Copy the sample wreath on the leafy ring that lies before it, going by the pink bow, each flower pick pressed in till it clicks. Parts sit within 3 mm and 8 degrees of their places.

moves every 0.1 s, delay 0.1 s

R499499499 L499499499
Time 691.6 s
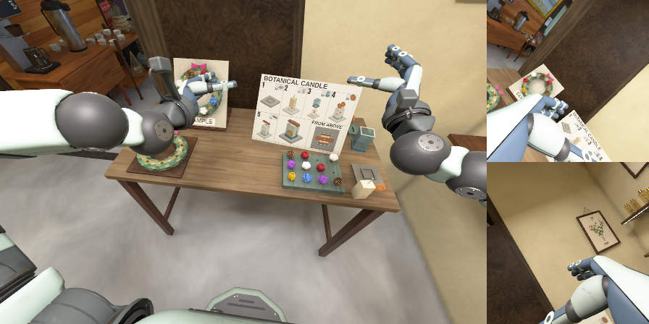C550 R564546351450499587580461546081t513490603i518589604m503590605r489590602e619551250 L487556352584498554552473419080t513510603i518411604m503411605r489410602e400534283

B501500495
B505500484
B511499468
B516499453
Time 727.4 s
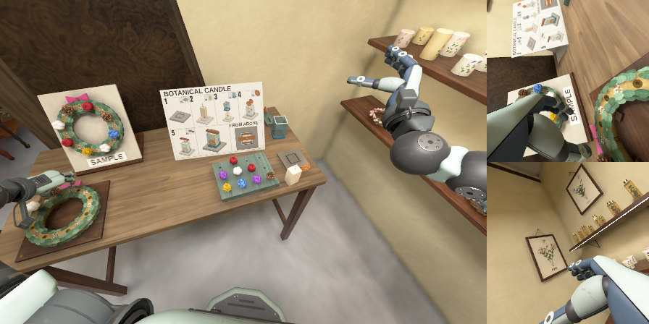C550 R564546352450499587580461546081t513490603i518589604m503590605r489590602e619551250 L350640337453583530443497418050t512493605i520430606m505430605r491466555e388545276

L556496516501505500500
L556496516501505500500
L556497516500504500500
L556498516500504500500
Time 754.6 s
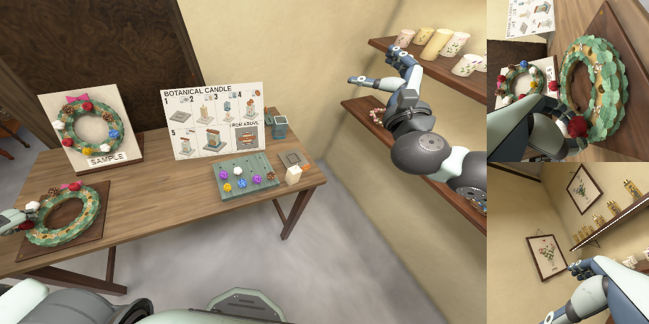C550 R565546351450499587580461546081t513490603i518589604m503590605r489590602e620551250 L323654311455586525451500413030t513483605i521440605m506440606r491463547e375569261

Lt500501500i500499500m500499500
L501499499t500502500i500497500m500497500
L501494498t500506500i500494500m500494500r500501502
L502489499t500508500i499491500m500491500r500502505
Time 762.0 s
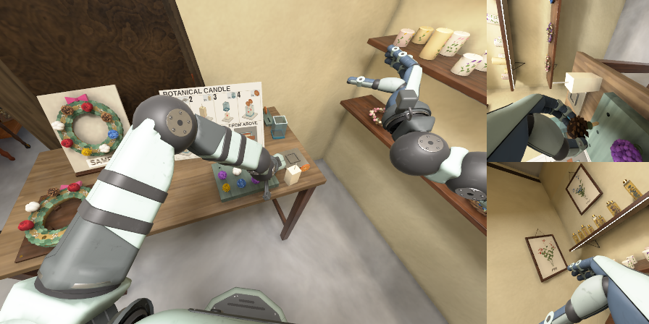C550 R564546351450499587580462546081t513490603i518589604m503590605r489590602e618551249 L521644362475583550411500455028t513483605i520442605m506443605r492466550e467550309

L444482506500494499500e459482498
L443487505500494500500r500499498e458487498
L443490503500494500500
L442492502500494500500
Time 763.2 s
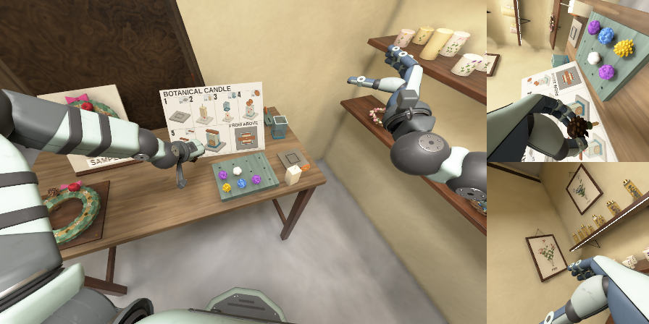C550 R564546351450499586580461546081t513490603i518589604m503590605r489590602e619551249 L451632363464583542425500434028t513483605i520442605m505443605r492464547e414536296

L443498492500494500500
L442498490500494500500
L442499489500494501500e467510469
L443500489500494501500
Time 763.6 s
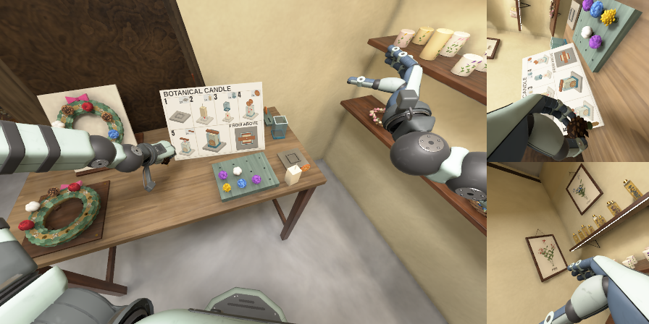C550 R564546351450499586580461546081t513490603i518589604m503590605r489590602e619551249 L426631360461584539430500428028t513483605i520442605m505443605r492464547e398538285

L444501488500494500500
L444501486500494500500e485502476
L445502485500494500500e497493486
L445502485500494500500e506487496
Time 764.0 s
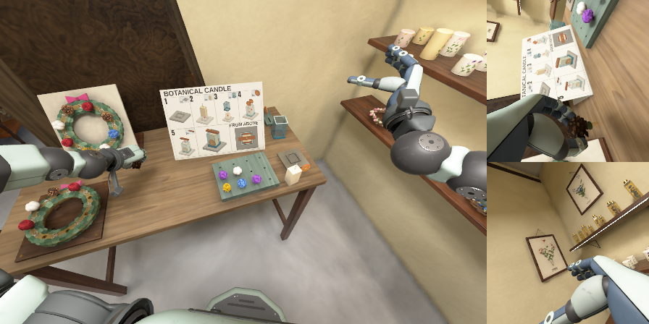C550 R564546351450499586580461546081t513490603i518589604m503590605r489590602e619551250 L403632355458584535436500423028t513483605i520442605m505443605r492464547e388541272

L445503484500494501500e509489503
L446505482500494501500e508494507
L446508480500494500500e506500511
L447512479500494500500e503508515
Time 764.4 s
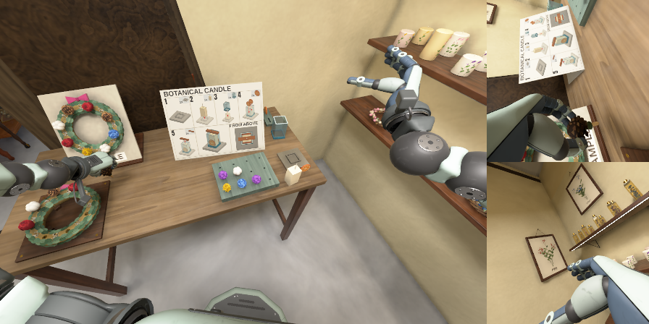C550 R564547351450499587580462546081t513490603i518589604m503590605r489590602e619551250 L382633350455583532442500418028t513483605i520442605m505443605r492464547e391537271

L451516480501495500500e496515512
L463521483501496500500e488522504
L475524487500497500500
L488521492
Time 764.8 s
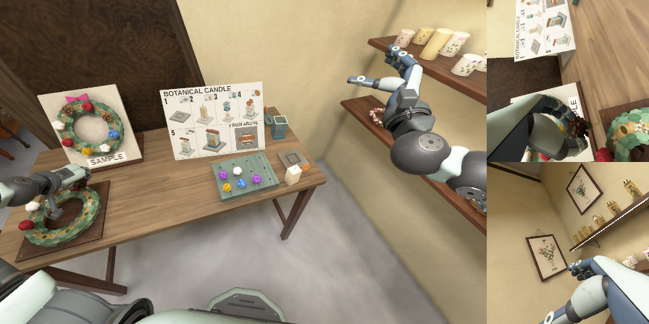C550 R564546351450499587580461546081t513490603i518589604m503590605r489590602e619551250 L359640341453583528449500414028t513483605i520442605m505443605r492464547e389542275

L496515497
L500508499
hold
hold
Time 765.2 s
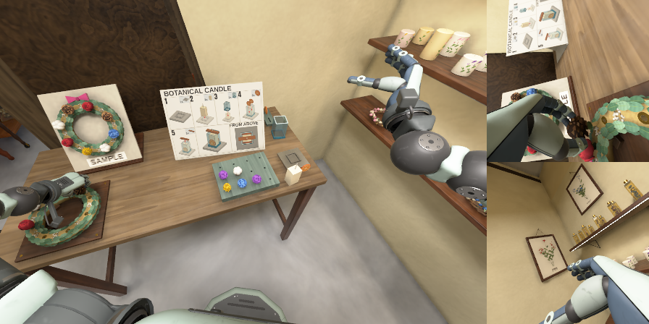C550 R564546351450499587580461546081t513490603i518589604m503590605r489590602e619551250 L356647339452583527450500413028t513483605i520442605m505443605r492464547e386548275

hold
Li498510497m500508497r500499500
hold
L502499499
L503499499
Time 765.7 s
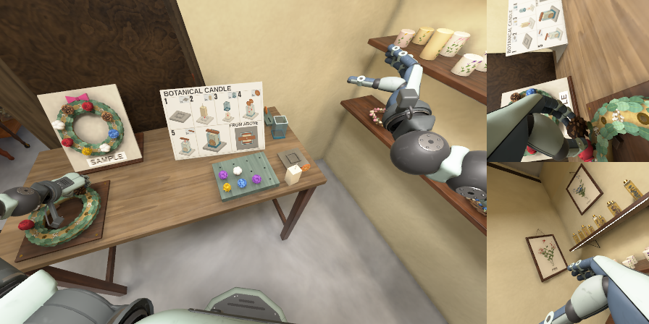C550 R564546351450499587580461546081t513490603i518589604m503590605r489590602e619551250 L356647339452583527450500413028t513483605i520442605m505443605r492464547e386548275

hold
hold
hold
L501501497
L501504497
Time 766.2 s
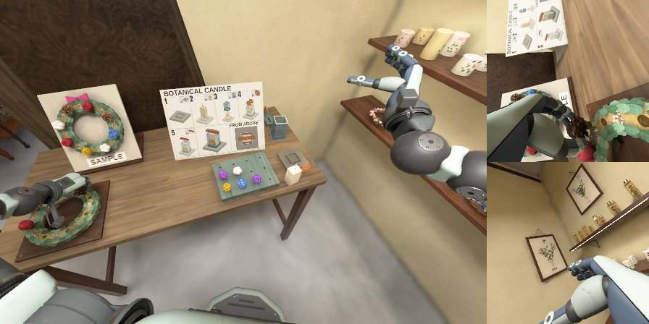C550 R564546351450499587580461546081t513490603i518589604m503590605r489590602e619551250 L356647339452583527450500413028t513483605i520442605m505443605r492463547e386548275

L500506497
L500506499
L500506499
L501506499
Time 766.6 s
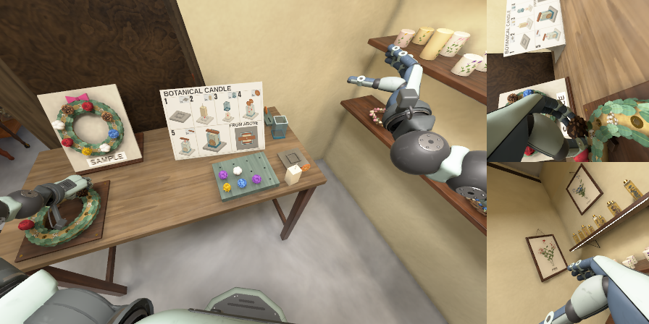C550 R564546351450499587580461546081t513490603i518589604m503590605r489590602e619551250 L356650339452583527450500413028t513483605i520442605m505443605r492463547e385550275

L501504499
hold
hold
hold
L500501501496499499500t502472491i498514496m500512496
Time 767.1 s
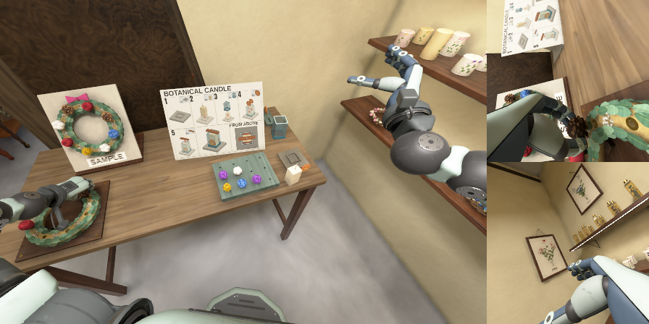C550 R564546351450499587580461546081t513490603i518589604m503590605r489590602e619551250 L356652339452583527450500413028t513483605i520442605m505443605r492463547e385552276

L499504503493499498500t504464485i498518494m499516494
L500505503495500498500t504464485
L500505500t504464485i498520494m499518493
L499506498i498520493
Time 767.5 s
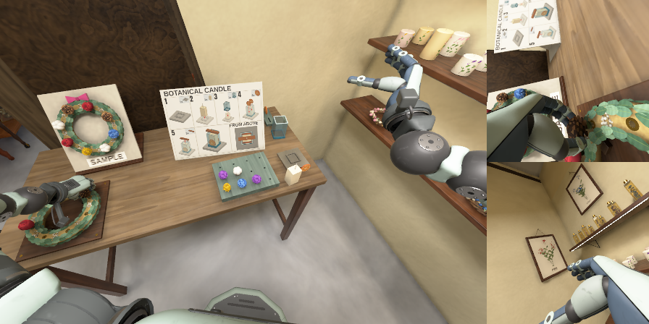C550 R564546351450499587580461546081t513490603i518589604m503590605r489590602e619551250 L356654339454586521451495413027t513482604i520442605m504443606r492463547e385552278

L498508498
L498509498
L497511498499500500500
L497511498
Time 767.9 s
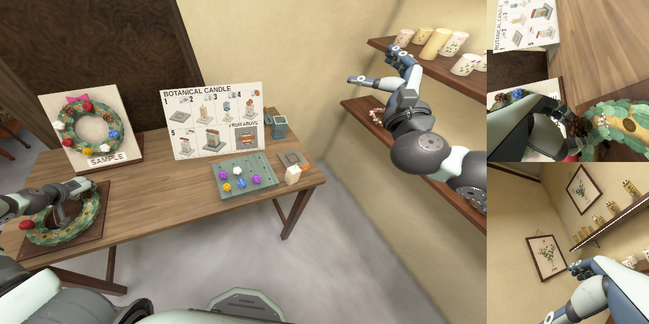C550 R564546352450498587580462546081t513490603i518589604m503590605r489590602e618551250 L355655340454586522451496413026t512482604i520442605m504444606r492463547e384554278

hold
Li498518494m501518491
hold
L497508497t505466487i498516495m500517492
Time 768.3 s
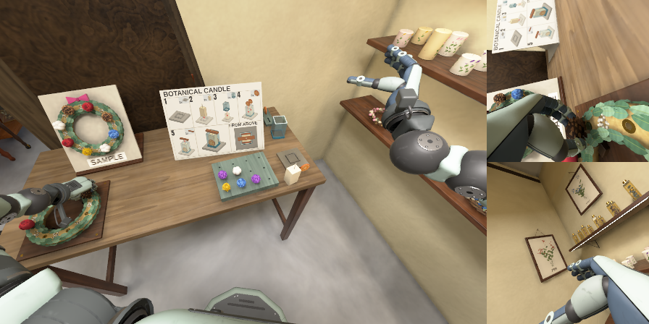C550 R564546352450499587580462546081t513490603i518589604m503590605r489590602e618551251 L355656341453586522451496413026t511483604i520443605m504444606r492463547e383555279

L499504497t504470490i497513496m498514494
L500499498t503474492i498512497m498512495
L500496498t503476494i498510498m500511496
L500495499t503478495m500510496
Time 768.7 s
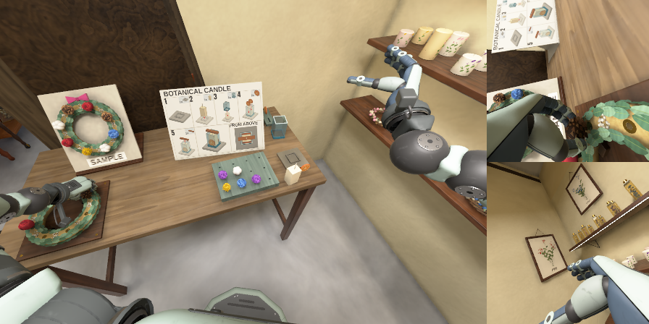C550 R564546352450499587580462546081t513490603i518589604m503590605r489590602e619551250 L356655340454586521451495413027t511484604i520443605m504444605r492463547e385554278

L500495499t502480495i498510497m500510496
Lt501481495i499509497m500509496
Lt500482496
L501496499i499509498
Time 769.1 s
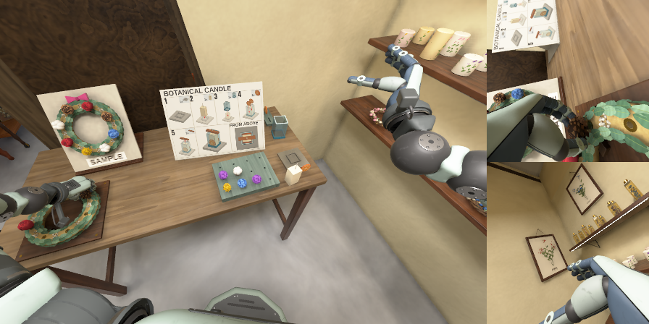C550 R564546351450499587580461546081t513490603i518589604m503590605r489590602e619551249 L356655339454586521451495413028t513483604i520442605m506444606r492463547e385553278

Lt499487498i499507499m499507498e499499498
L501499499t500495499i499502499m500502499
L501501499t500500499i499500500m499500500
L501502499t500500499i500499500m500499500
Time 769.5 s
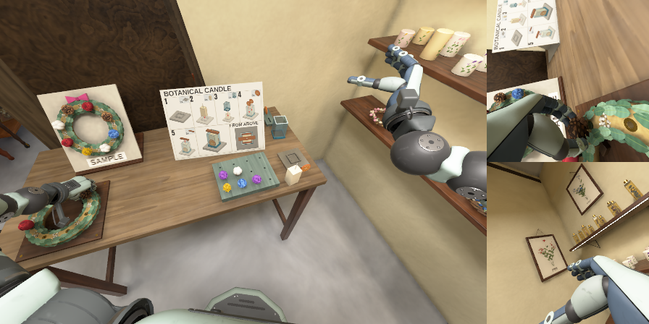C550 R564546351450499587580461546081t513490603i518589604m503590605r489590602e619551249 L356655340454586521451495413029t513485605i521442605m506443606r492463547e385553277

Lt500501500i500499500m500499500
L501500498i500499500m500499500
L501498498t500502500i500497500m500497500
L501494499t500505500i500494500m500492500r500501502
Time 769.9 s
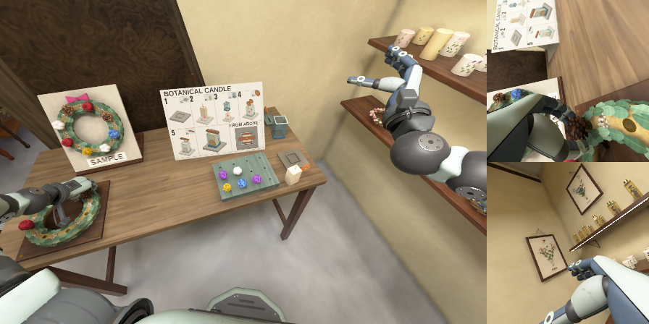C550 R564546351450499587580461546081t513490603i518589604m503590605r489590602e619551250 L356655340454586521451495413033t513486604i520440605m505442606r492463547e385553277

L501489499t500507500i500491500m500489500r500502505
L505482499500501500500i500492500m500490499r500502505
L511478501500503500500t500502500r500501505
L525480505500508500500r500501504
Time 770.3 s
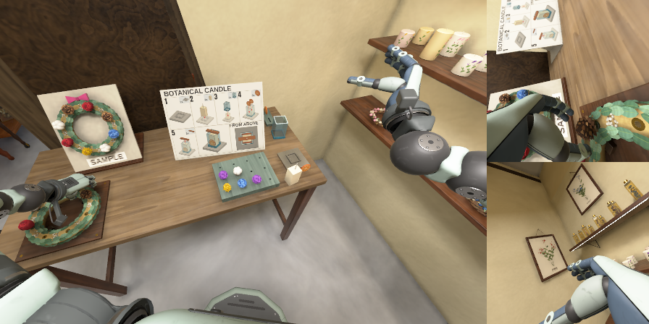C550 R564546351450499587580461546081t513490603i518589604m503590605r489590602e619551250 L357650340454586522450495414049t513493604i520431605m505431605r492466552e386550277

L540485508500512500500
L550490510501514500500e512487507
L554493510501515500500r500500501e511490507
L555495507501515499500
